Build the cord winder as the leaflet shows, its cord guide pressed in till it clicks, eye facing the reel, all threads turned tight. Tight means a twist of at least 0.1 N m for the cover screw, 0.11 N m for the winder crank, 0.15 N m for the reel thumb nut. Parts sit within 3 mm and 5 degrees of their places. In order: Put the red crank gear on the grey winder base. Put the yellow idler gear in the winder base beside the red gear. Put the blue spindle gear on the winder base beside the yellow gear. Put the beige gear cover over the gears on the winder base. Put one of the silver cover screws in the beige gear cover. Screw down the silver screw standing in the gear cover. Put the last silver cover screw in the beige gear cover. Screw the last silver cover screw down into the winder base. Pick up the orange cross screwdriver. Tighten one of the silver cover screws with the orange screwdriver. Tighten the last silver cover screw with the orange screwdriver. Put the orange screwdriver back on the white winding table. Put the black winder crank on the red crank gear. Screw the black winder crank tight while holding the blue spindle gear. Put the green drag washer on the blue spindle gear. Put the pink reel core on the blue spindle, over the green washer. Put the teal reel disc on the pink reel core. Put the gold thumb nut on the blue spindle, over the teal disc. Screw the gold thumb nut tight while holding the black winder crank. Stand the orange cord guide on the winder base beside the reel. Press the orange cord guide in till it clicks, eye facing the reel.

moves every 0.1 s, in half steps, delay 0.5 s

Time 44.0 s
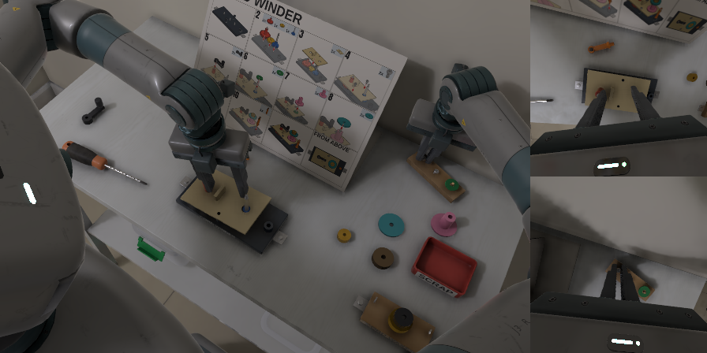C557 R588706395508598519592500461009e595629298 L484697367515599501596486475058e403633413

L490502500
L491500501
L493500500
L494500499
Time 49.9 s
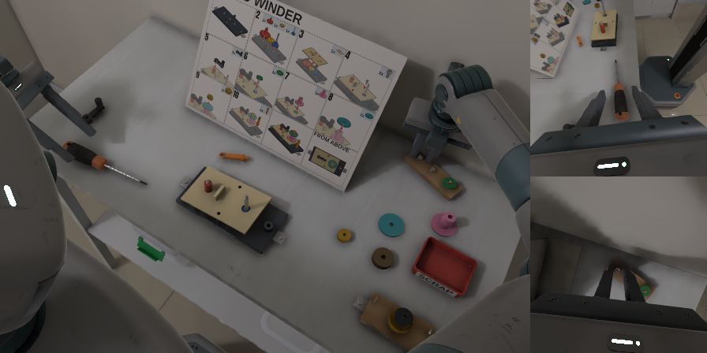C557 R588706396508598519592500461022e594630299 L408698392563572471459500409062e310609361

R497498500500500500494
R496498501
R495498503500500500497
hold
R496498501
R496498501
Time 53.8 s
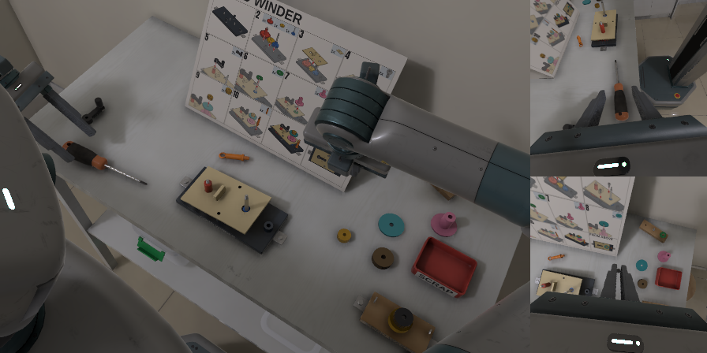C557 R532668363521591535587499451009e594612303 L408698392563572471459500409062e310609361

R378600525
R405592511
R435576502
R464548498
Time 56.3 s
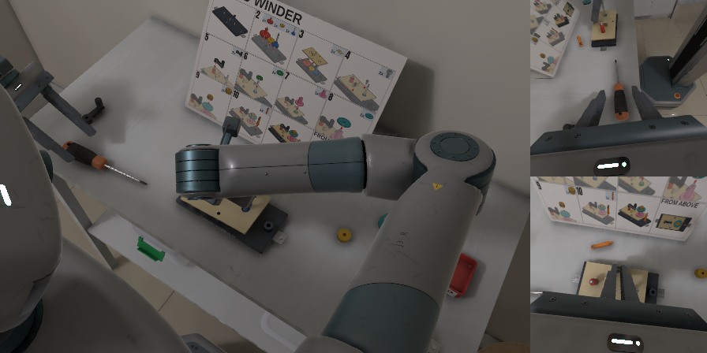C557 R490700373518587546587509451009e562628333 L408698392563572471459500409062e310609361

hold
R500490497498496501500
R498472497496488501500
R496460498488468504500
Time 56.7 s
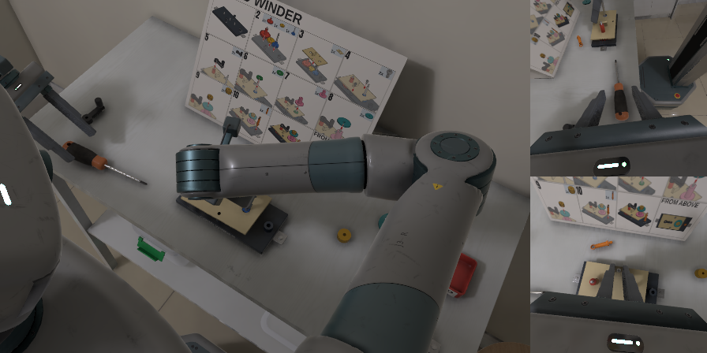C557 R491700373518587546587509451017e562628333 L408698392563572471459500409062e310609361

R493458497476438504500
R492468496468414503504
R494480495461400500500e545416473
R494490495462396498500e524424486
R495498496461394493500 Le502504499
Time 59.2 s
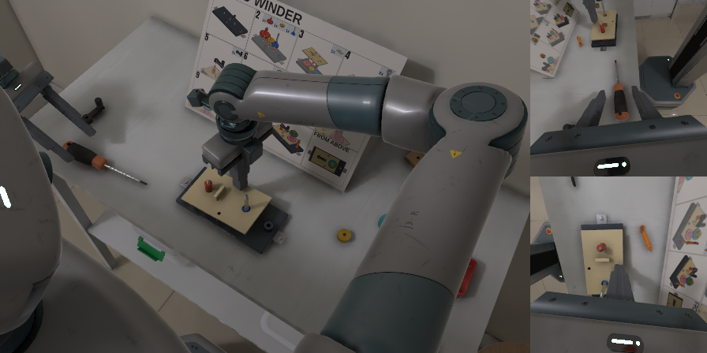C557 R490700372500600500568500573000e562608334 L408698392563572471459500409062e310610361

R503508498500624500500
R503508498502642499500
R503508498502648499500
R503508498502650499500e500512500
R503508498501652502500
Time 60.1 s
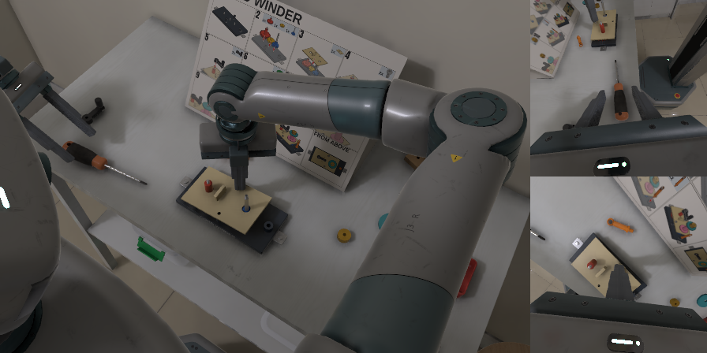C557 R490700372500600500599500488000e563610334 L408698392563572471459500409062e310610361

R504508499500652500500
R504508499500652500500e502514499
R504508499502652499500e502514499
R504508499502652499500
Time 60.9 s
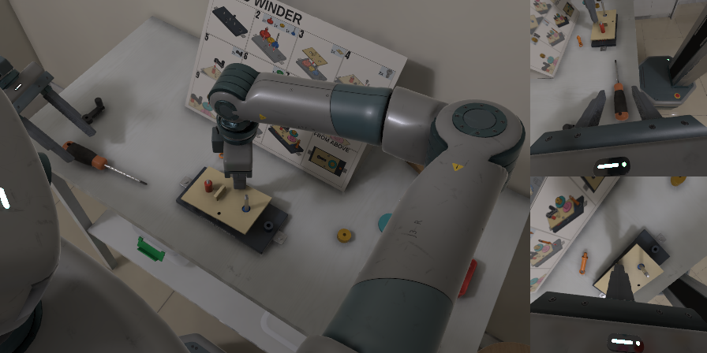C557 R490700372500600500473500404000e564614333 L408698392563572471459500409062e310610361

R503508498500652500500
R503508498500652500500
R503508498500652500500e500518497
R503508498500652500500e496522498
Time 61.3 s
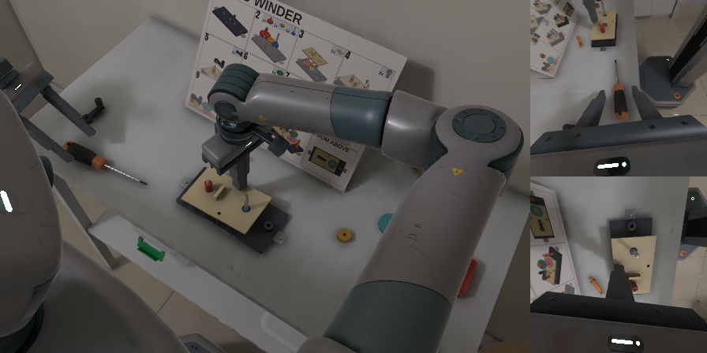C557 R490700372500600500416500445000e564617333 L408698392563572471459500409062e310611361

R503508498500652500500e494524499
R503508498499650498500e496528498
R503508498500650500500e496530498
R503508498500652500500e498528497
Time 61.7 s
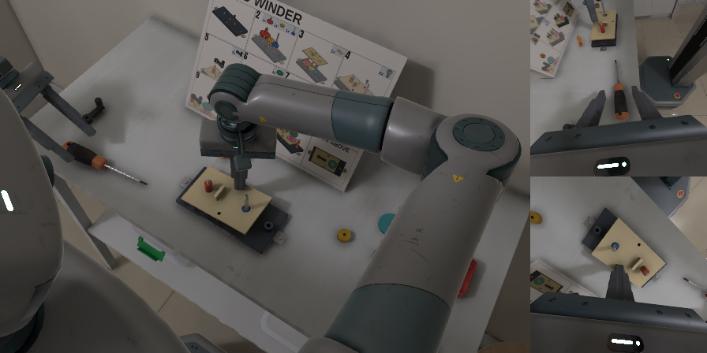C557 R490700372500600500405499533000e565620332 L408698392563572471459500409062e310611361

R503508498500644500500
R503508498500608500500
hold
hold
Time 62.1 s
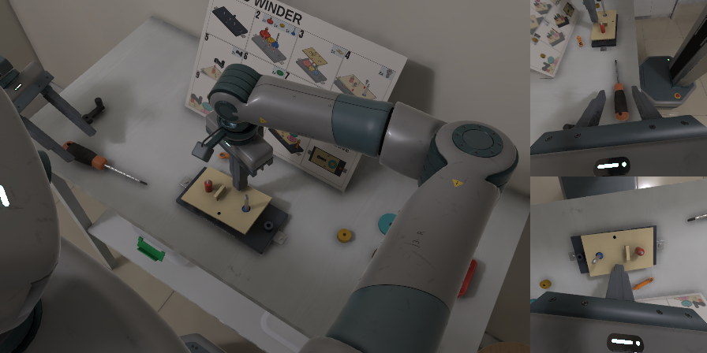C557 R490700372500600500449500586000e565623332 L408698392563572471459500409062e310610361

hold
hold
hold
R503508498500502500517
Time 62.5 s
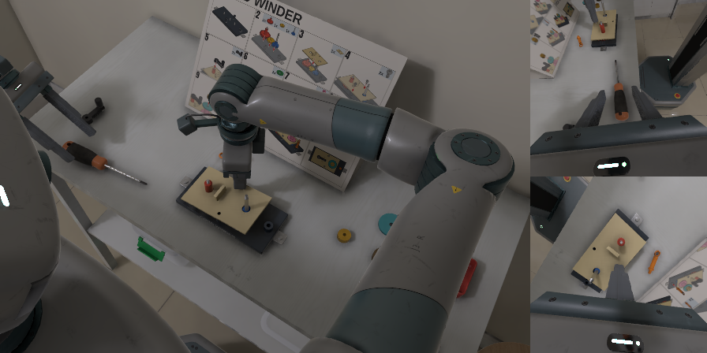C557 R490700372500600500510500600000e565626331 L408698392563572471459500409062e310610361

hold
hold
hold
R500496497502492499500
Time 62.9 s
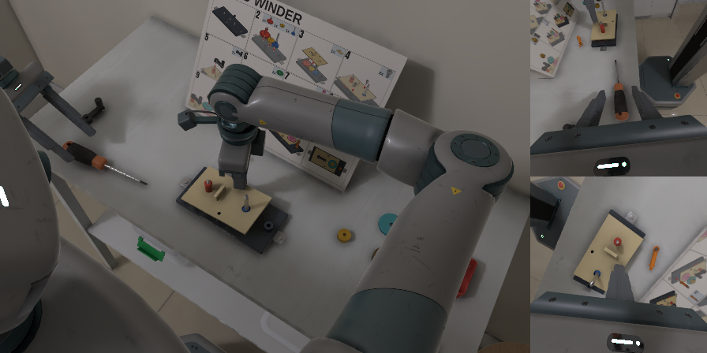C557 R490700372500600500514500599000e565626331 L408698392563572471459500409062e310610361

R500496497502454499500
R500496497500410500500
R500498497500376500500
R500498497500358500500
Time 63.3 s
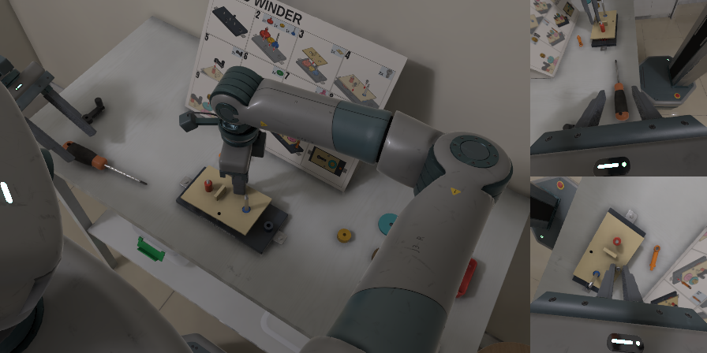C557 R491702372500600500514500599017e565627331 L408698392563572471459500409062e310610361

R499498498500352500500
R500498500500348500500
R502498499500348500500
R500498497500348500500e497472507
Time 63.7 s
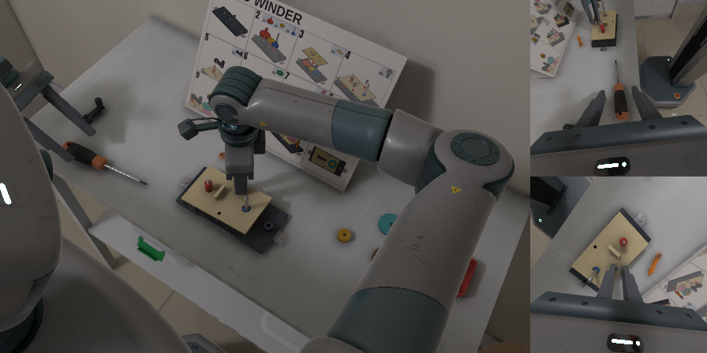C557 R491701372500600500478500598017e565625331 L408698392563572471459500409062e310610361

R500498497500348500500
R500498497502348499500
R500498497500348500500
R500496497500348500500
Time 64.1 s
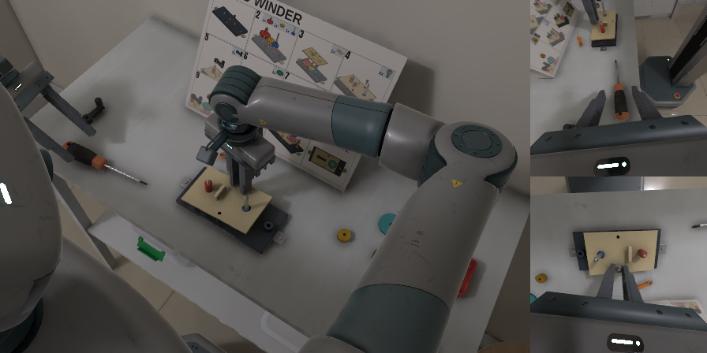C557 R491701372500600500409500542017e565622332 L408698392563572471459500409062e310610361

R500498497500348500500
R499498498500348500500
R500498497500348500500e492484506
R500498497500348500500
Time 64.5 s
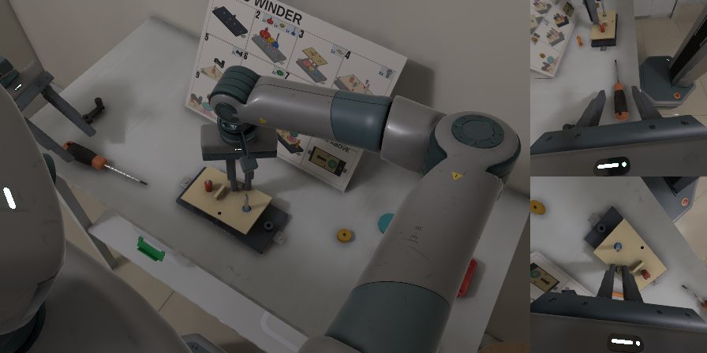C557 R491701372500600500404500472017e564618333 L408698392563572471459500409062e310611360

R500498497500348500500
R500500497500348500500
R500498497500348500500
R500498497500348500500
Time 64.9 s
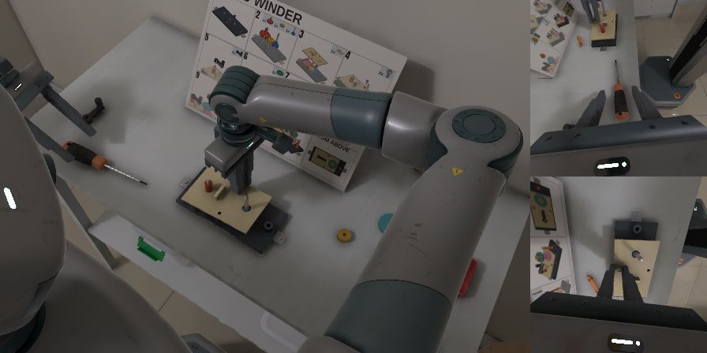C557 R491701372500600500455500411017e564616333 L408698392563572471459500409062e310610361

R500498497500348500500e492486506
R500498497500348500500
R502498499500348500500
R502498499499348498500
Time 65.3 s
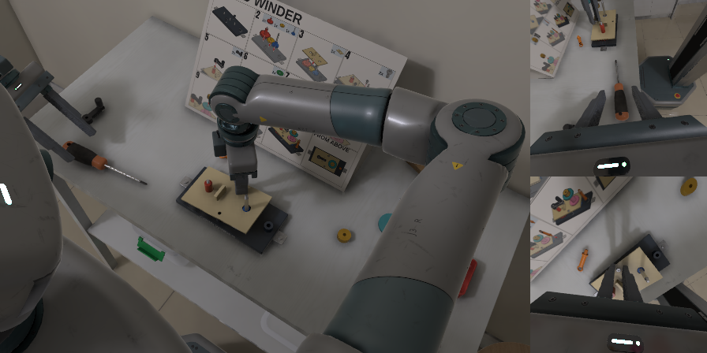C557 R491701372500600500535500406017e564613333 L408698392563572471459500409062e310610361

R502498499500348500500
R500498497500348500500
R500498497500348500500e496488505
R500498497502356499500
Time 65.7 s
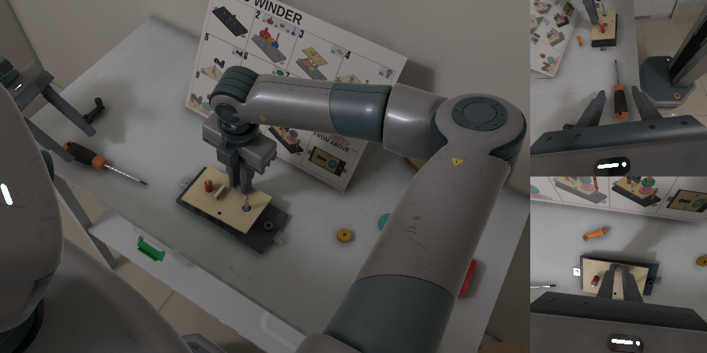C557 R491701372500600500596500472017e563611334 L408698392563572471459500409062e310610361

R500498497502394499500
R500498497
R500498497500474500500
hold
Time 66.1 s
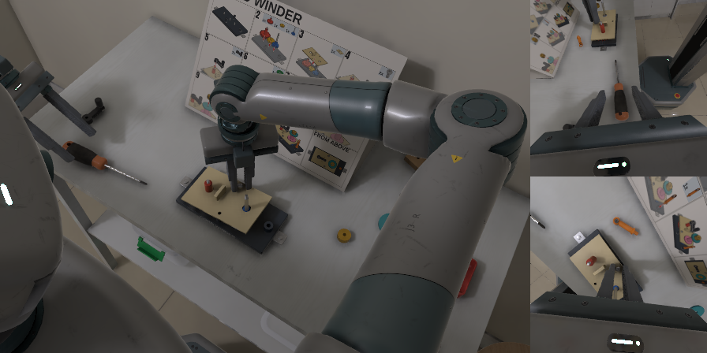C557 R491701372500600500586500551017e563610334 L408698392563572471459500409062e310610361

hold
hold
R500498497500500500483
hold
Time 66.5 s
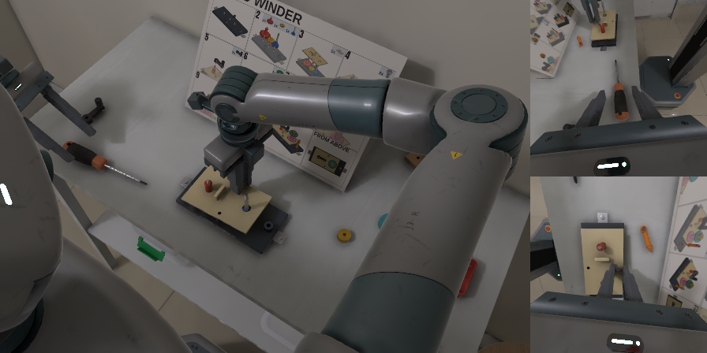C557 R491701372500600500563500578017e563608334 L408698392563572471459500409062e310610361

hold
hold
hold
hold
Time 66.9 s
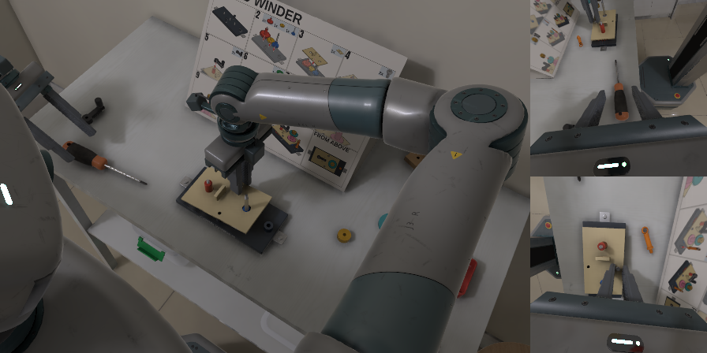C557 R490701372500600500562500578009e563608334 L408698392563572471459500409062e310610361

R502500499502508499500
R502500499502546499500
R502500499502590499500
R502500499500626500500
R502500499500642500500e500510500
R503500500500650500500
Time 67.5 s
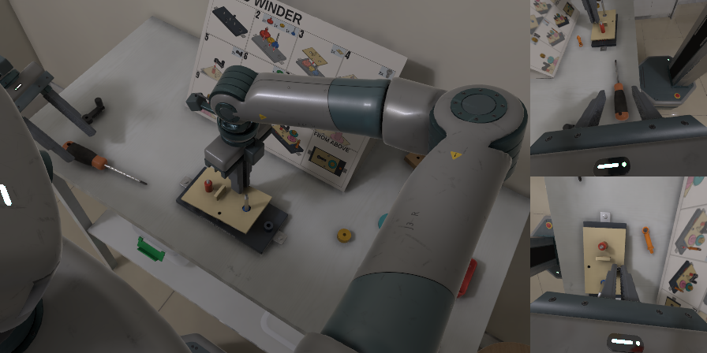C557 R490701372500600500562500578009e563608334 L408698392563572471459500409062e310610361

R503500500502652499500
R503500500502654499500
R503500500502654499500
R504500499502654499500e502510499
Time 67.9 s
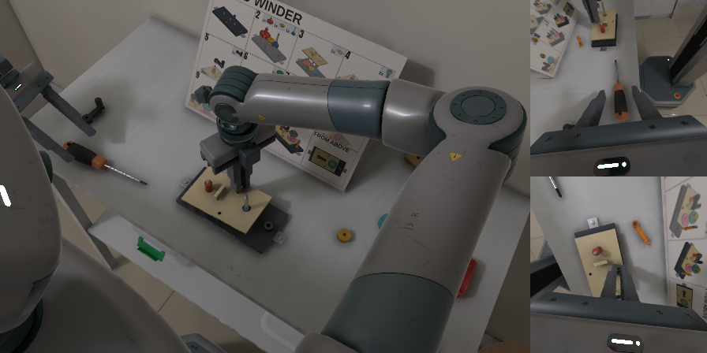C557 R490701372500600500594500534009e563610334 L408698392563572471459500409062e310610361

R504500499502654499500
R504500499502652499500
R504500499502652499500
R506500498502654499500
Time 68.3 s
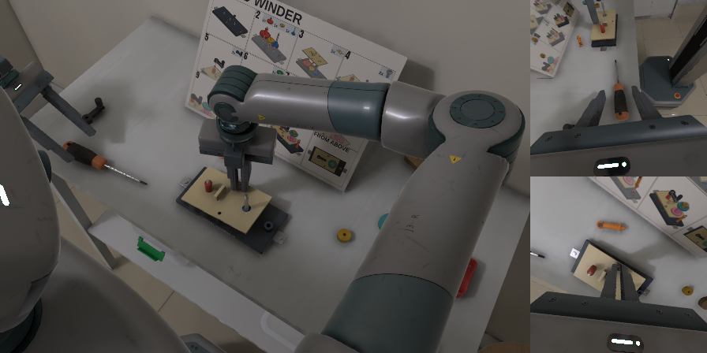C557 R490701372500600500593500464009e563612334 L408698392563572471459500409062e310610361

R506500498502654499500e503510498
R506500498502654499500
R506500498500654500500
R506498498500654500500
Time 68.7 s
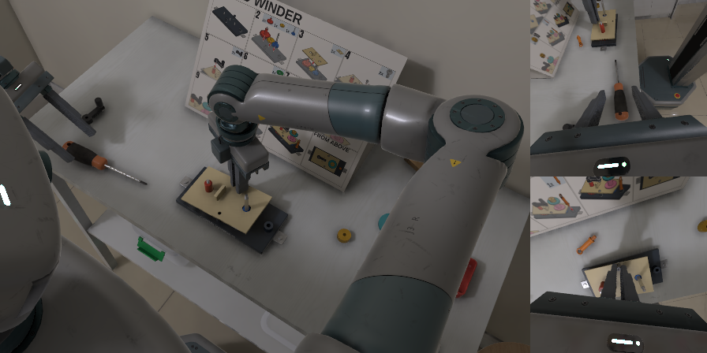C557 R490701372500600500528500404009e563613334 L408698392563572471459500409062e310610361

R505498497500654500500
R505498497499654498500
R505498497499652498500
R505498497499652498500
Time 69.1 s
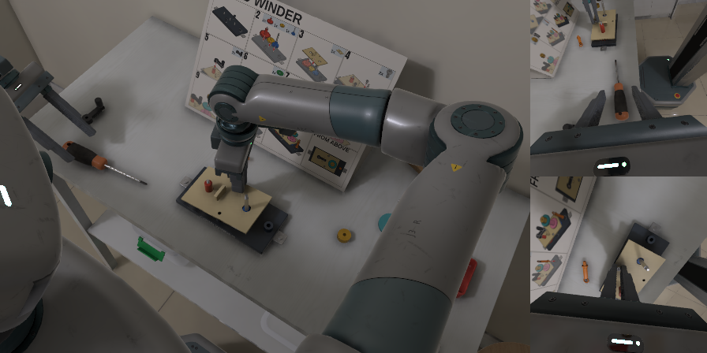C557 R490701372500600500448500414009e564615333 L408698392563572471459500409062e310610361

R504498495499654498500
R504498495499654498500e497516500
R504498495500654500500
R502498496500652500500
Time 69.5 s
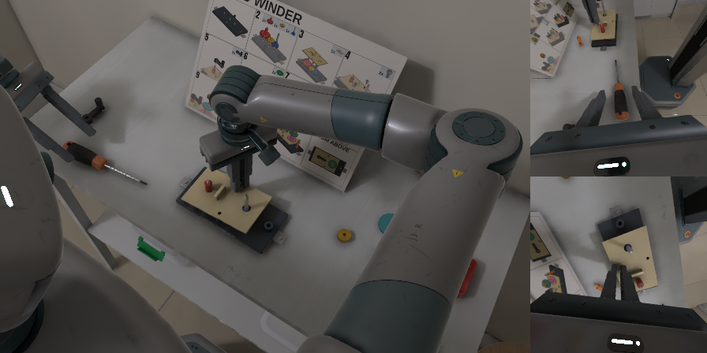C557 R490701372499600500405499470009e565618332 L408698392563572471459500409062e310610361

R502498496500654500500
R502498496500654500500
R502498496500646500500
R500498497500606500500e497512500
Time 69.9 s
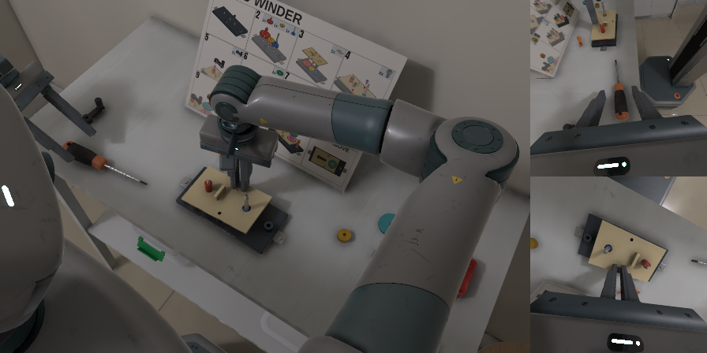C557 R490701372500600500413500549009e565621332 L408698392563572471459500409062e310610361

R500498497500562500500
hold
hold
R502498499
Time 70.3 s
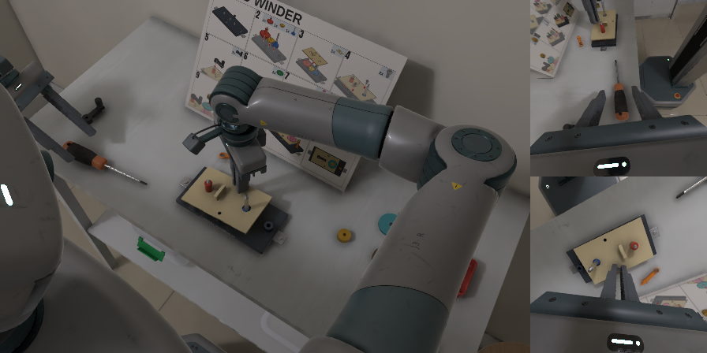C557 R490701372500600501477499597009e565625331 L408698392563572471459500409062e310610361

hold
hold
hold
R502498499500500500510
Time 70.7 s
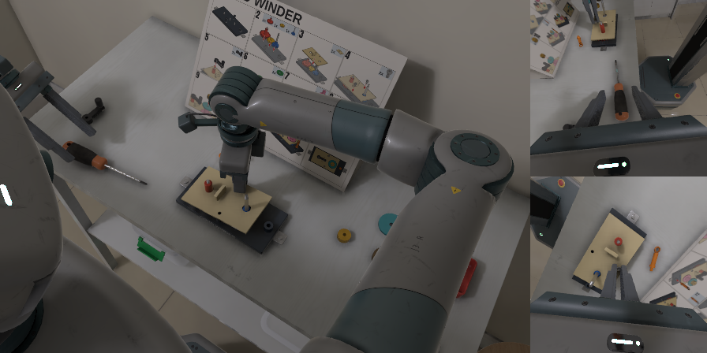C557 R490701372500600500513500599009e565626331 L408698392563572471459500409062e310610361

R502498499500500500508
hold
hold
R499498496500476500500
R499498496500432500500
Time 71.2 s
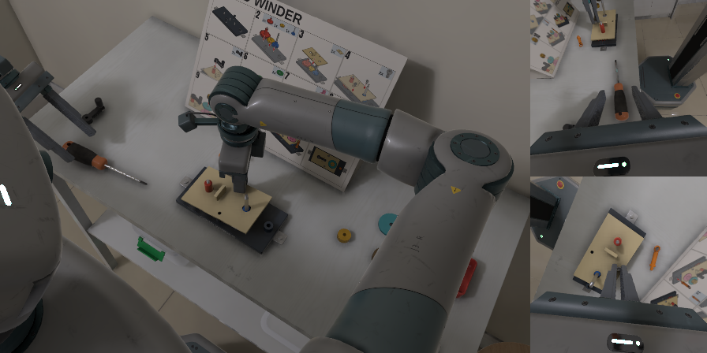C557 R491701372500600500514500599019e565626331 L408698392563572471459500409062e310610361

R500498497500390500500
R500498497500364500500
R500498500500354500500
R500498497500350500500
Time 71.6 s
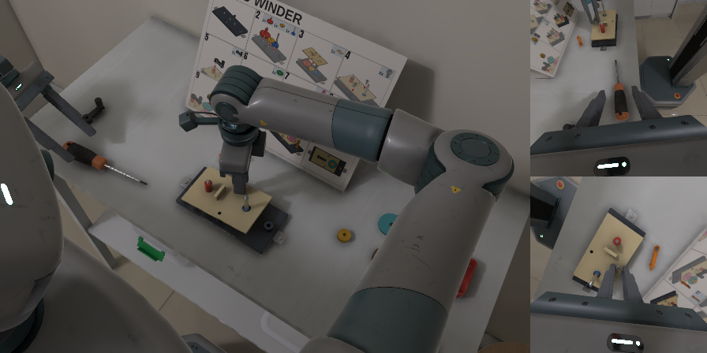C557 R491701372500600500508500600017e565626331 L408698392563572471459500409062e310610361

R500498497500348500500
R500498497500348500500e495478506
R499498498500348500500
R500498497500348500500
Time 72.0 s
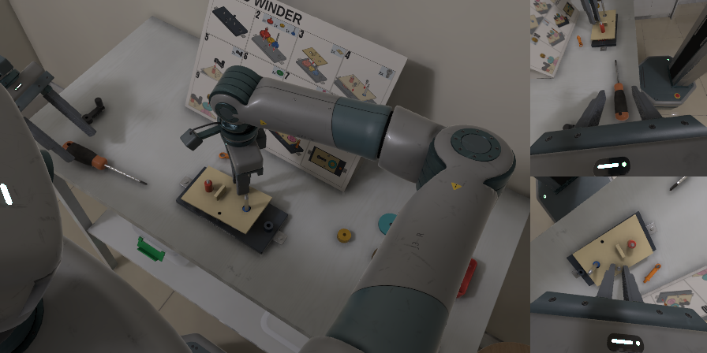C557 R491701372500600500442500581017e565623332 L408698392563572471459500409062e310610361

R500498497500346500500
R500498497500346500500
R500498497500348500500
R500498497500348500500e498478504
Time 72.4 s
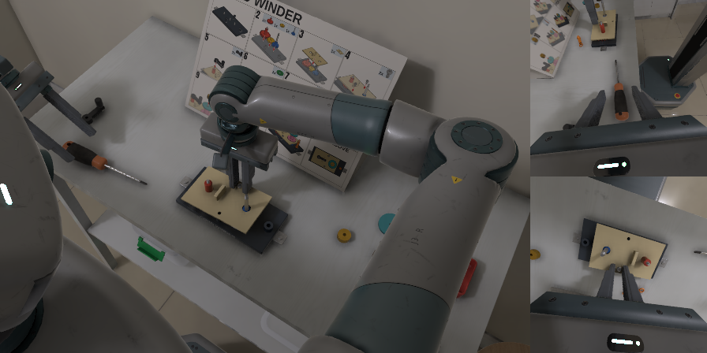C557 R491701372501600500403501523017e564620332 L408698392563572471459500409062e310610361

R500498497498348501500
R500498497498348501500
R502498499500348500500
R500498497500348500500
